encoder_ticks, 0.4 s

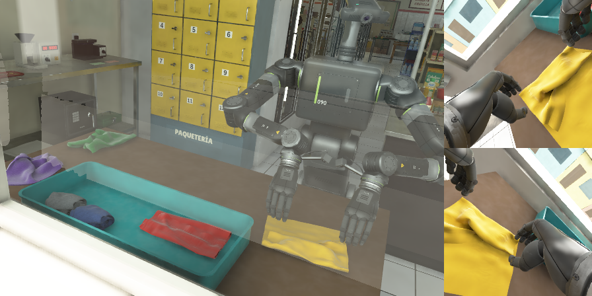R joints 68 17 -81 85 34 -70 64, 557 3 889, 3 1 -100, 99 15 3, 40, tips 15 19 124, 21 74 125, 4 74 125, -13 74 122, -28 77 109. L joints 48 39 -53 97 34 -68 40, 555 193 887, 3 0 -100, -99 12 -3, 39, tips 15 -20 124, 21 -74 125, 4 -74 126, -12 -75 122, -28 -77 109. Torso joints 332. Base. Camera 1489 221 1463, -83 -40 -38, -46 88 9
2823,2239,1122,3014,2431,1249,2781,40,15,19,124,21,74,125,4,74,125,-13,74,122,-28,77,109,2594,2492,1448,3147,2438,1271,2502,39,15,-20,124,21,-74,125,4,-74,126,-12,-75,122,-28,-77,109,332,0,0,2048

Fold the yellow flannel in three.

2795,2283,1106,3183,2392,1157,2867,40,15,19,124,21,74,125,4,74,125,-13,74,122,-28,77,109,2524,2562,1459,3313,2411,1221,2578,39,15,-20,124,21,-74,125,3,-73,125,-12,-75,122,-28,-77,109,333,0,0,2048
